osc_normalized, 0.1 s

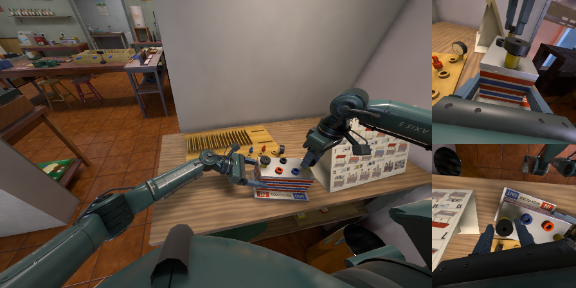R 357 -394 141, 0 0 -100, -28 96 0, 45. L 397 -251 60, -26 -92 -29, -96 28 0, 88. Base. Camera 111 -18 507, 73 -16 -67, -21 -98 0

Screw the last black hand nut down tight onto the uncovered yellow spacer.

[0.000, 0.002, 0.001, 0.000, 0.000, 0.000, 0.19, 0.000, 0.000, 0.000, 0.000, 0.000, 0.000, -0.45, 0.000, 0.000, 0.000]
